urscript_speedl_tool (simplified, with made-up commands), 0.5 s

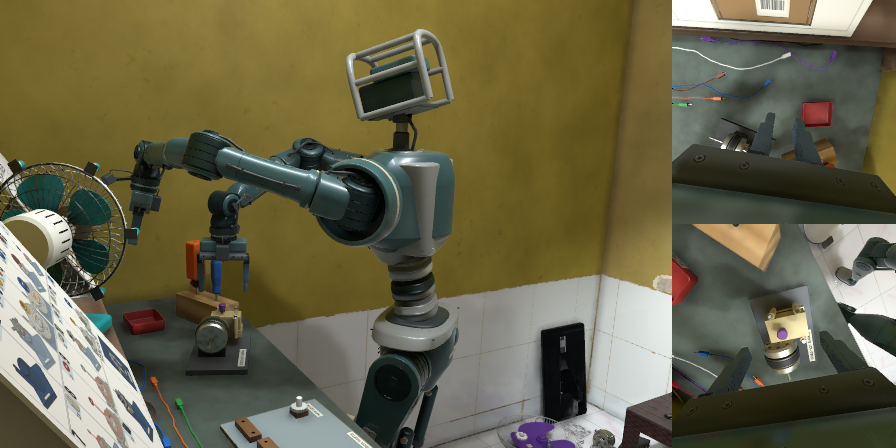R -267 436 1393, -1 100 0, 99 1 10, 95. L -486 319 1391, -20 98 -8, -30 2 95, 26. Base. Camera 1440, 1 19 98, 100 -3 0

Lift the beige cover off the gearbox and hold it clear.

right: speedl(in_tool([-0.001, 0.002, 0.027, 0.00, 0.00, 0.00]), a=5)
right: rq_move(34)
left: speedl(in_tool([0.000, 0.000, 0.000, 0.00, 0.00, 0.00]), a=5)
left: rq_move(195)
set_base([0.000, 0.000, 0.000])
